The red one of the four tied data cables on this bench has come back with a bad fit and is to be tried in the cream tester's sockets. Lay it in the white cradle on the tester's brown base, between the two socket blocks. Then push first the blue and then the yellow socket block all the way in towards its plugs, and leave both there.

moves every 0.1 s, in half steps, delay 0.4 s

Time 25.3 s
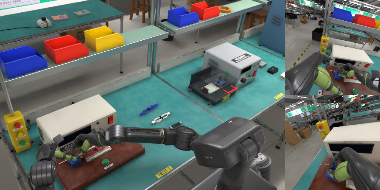C537 R435736446441566453438500578003t515534623i516560624m507544565r490541558l479541553e555716456 L432700418541566563584499446096t515512623i521394624m504394625r487393622l472396602e449728328

R510496507
Rt503527488r500502499
hold
Rt502521492i503480492r500501500
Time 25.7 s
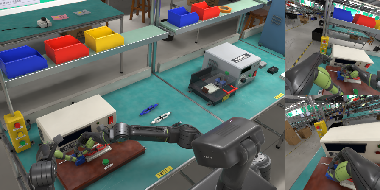C537 R439736448441566453437500578003t516534623i516560624m507545563r490541556l478542551e559717459 L432701418541566563584499446096t515512623i521394624m504394625r487393622l472396602e449728328

Rt501507498i501493498r500499500 L504496499
Rt500499500i500501500
Rt500497500i501503500r500499500
hold
Ri500501500 L503498500
R502496499t499493500i499503500m500500502r500499502l500499501
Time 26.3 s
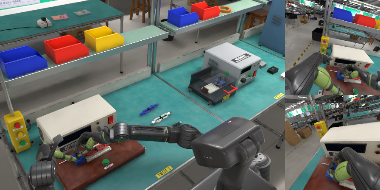C537 R439736448441565452437500578004t516534624i516561625m507545563r490543556l478542550e559717459 L432701418541566563584499446096t515512623i521394624m504394625r487393622l472396602e449728328

R511482504i499505500m500499506r500499504l500499503
R525464516i499505501l501497504
R546452531t500497501m500500506r500499506l501498505
R562450543m500500505l500499503
